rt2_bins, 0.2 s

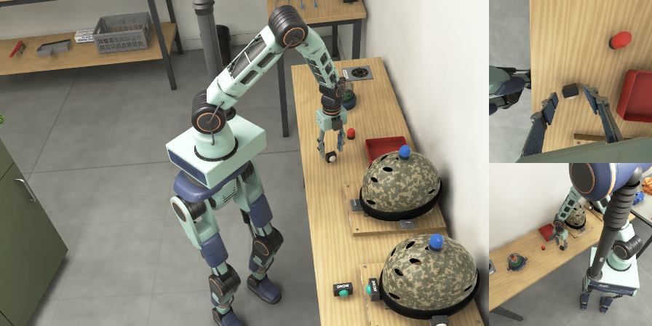R 204 389 59, -1 0 -100, 40 92 -1, 62. Base. Camera 1051 -683 1290, -58 45 -68, 69 71 -12

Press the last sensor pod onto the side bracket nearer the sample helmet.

0 129 128 115 128 128 128 141 128 128 128
